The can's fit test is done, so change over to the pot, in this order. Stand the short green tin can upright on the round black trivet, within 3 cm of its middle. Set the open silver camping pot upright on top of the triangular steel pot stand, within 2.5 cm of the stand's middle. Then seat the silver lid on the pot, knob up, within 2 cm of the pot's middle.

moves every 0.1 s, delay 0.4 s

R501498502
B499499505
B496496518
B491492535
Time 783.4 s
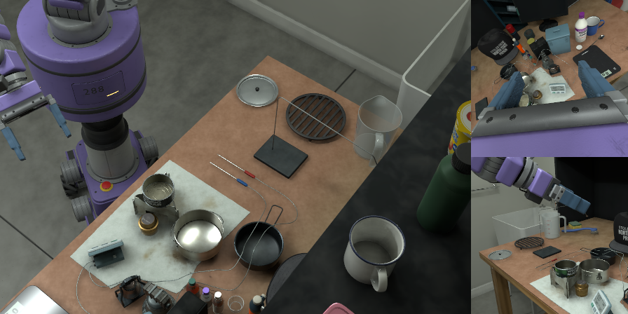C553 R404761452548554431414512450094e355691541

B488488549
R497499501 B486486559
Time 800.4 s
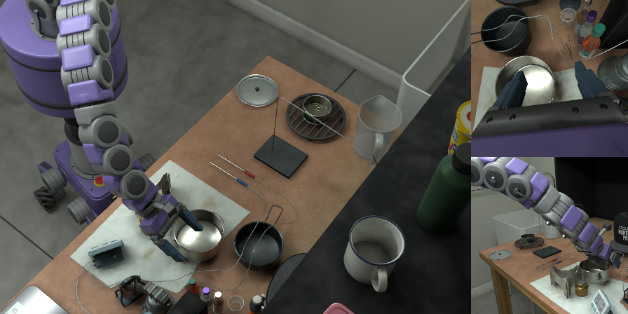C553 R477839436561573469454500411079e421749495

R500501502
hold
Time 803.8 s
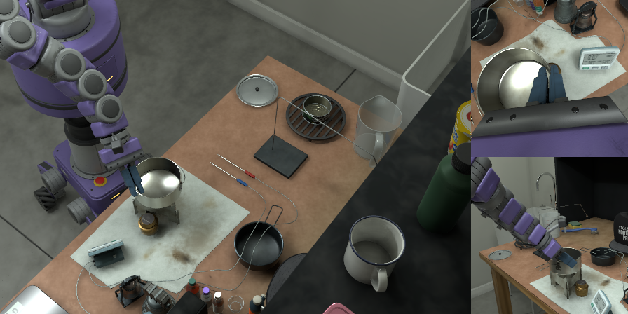C553 R444825464534572440413500450007e381737511

R500503501e506501496
R500498502
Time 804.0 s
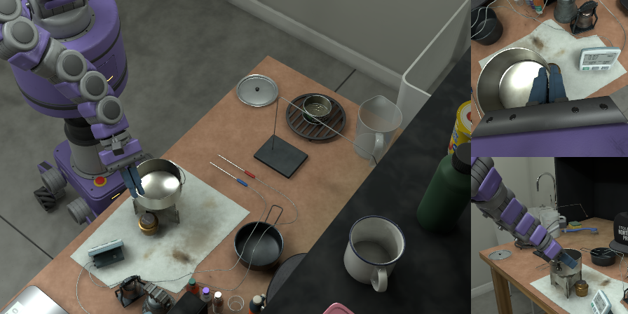C553 R444826464534572440413500450007e382736510

R500498501
Re498503502
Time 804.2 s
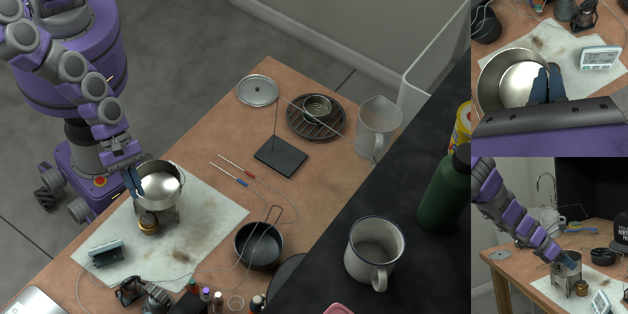C553 R444827464534572440413500450007e383737510

hold
hold
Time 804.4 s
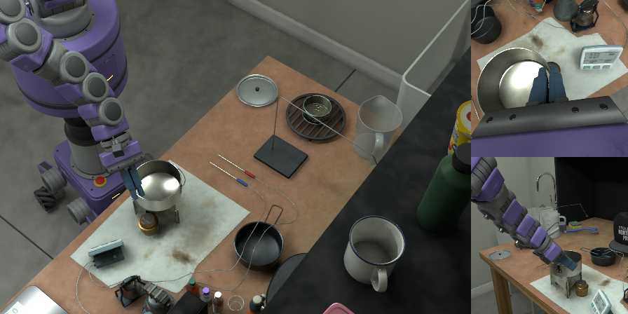C553 R444827464534572440413500450007e384737509

hold
R500498501500500500529
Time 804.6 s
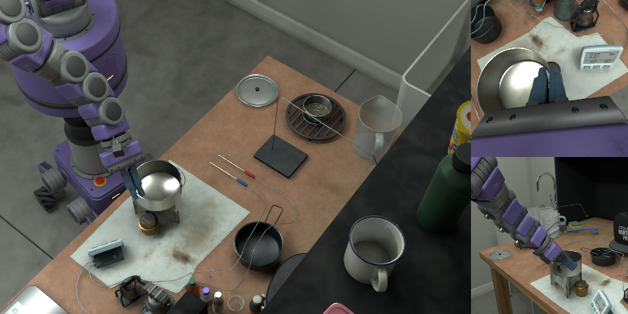C553 R444827464534573440413500450007e384736509

hold
hold
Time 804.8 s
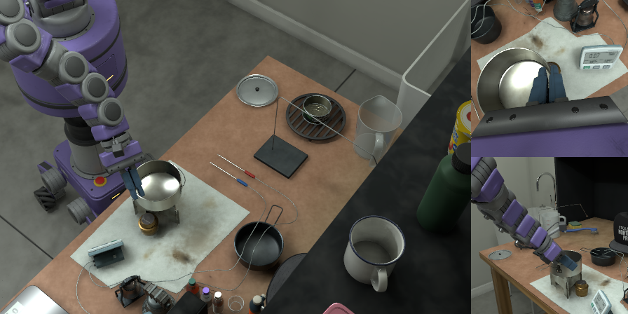C553 R444827464534573440413500450007e383737509

hold
hold
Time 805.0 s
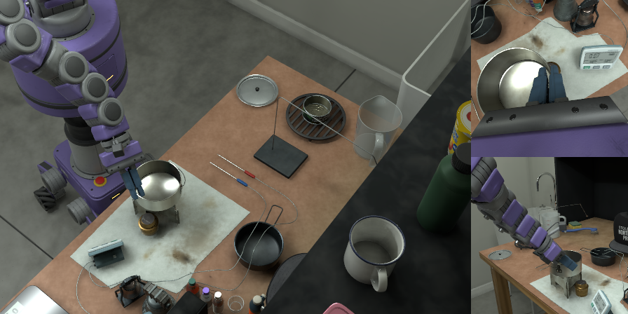C553 R444827464534573440413500450008e383737509

hold
hold
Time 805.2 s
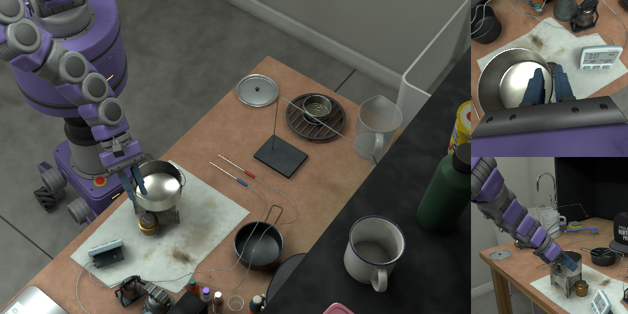C553 R444827464534573440413500450025e383737509

hold
hold
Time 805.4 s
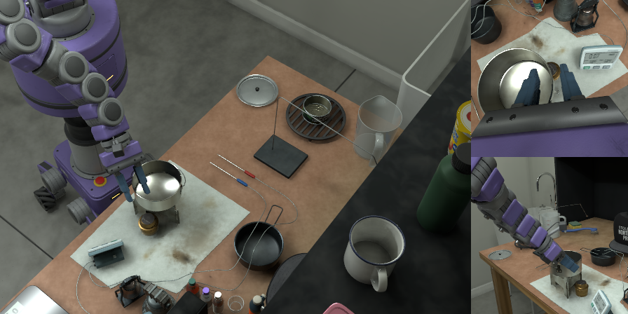C553 R444827464534573440413500450036e383737509

hold
hold
R501498502
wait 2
R499499501
R499498501
R500489502
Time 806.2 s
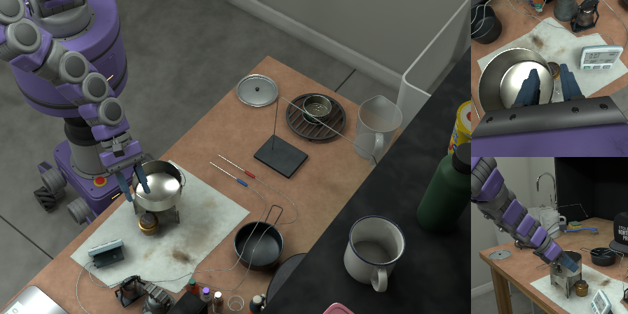C553 R444827464534573440413500450036e383737509

R502478503
R514476513499497500500e516474506
R530479525500494500500e530475507
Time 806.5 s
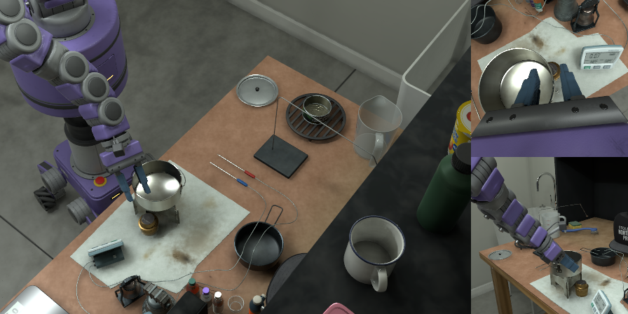C553 R444827464534573440413500450036e383737509

R540486533500491500500e533482508
R543494537500489500500e531493507
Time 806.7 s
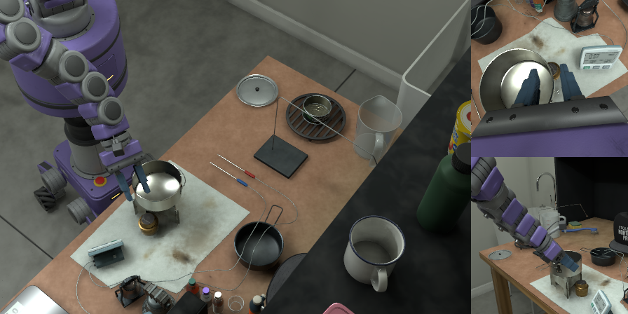C553 R444825464534573440413500450036e383735510

R544500538500489500500e530501507
R544502537500489500500e531503507
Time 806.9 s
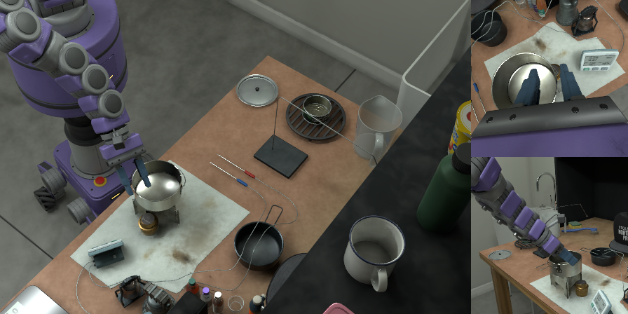C553 R446820466535572441414500449036e386729511

R543503538500489500500e533505507
R541504538500489500500e532506508
